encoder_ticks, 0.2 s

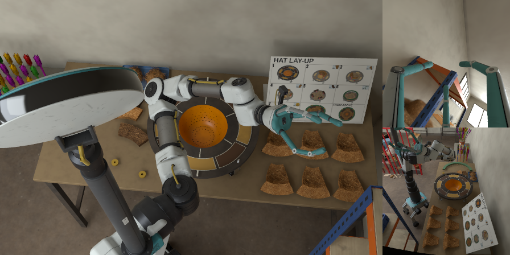R joints 87 27 52 131 -40 10 -7, -167 -525 720, -81 -6 59, 8 97 22, 80, tips 0 -47 200, 40 23 199, -40 23 199. Torso joints 309. Base. Camera -358 68 1748, 37 -30 -88, -67 -75 -2
3042,2355,2644,3541,1590,2162,1969,80,0,-47,200,40,23,199,-40,23,199,309,0,0,2048

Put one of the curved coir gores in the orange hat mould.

3168,2336,2629,3542,1531,2016,1926,79,0,-46,200,40,23,199,-40,23,199,309,0,0,2048
